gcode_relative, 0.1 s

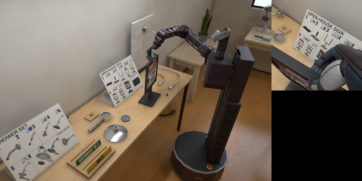R 534 0 373, -20 43 -88, 94 -15 -29, 17, tips 12 22 105, 18 52 105, 3 51 105, -11 51 102, -23 50 92. Base. Camera 351 1523 1161, 16 -80 -58, -98 -21 3

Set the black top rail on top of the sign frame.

G91 G1 X0.1 Y0.6 Z-0.6 A-0.2 B0.0 C0.0 S2.6
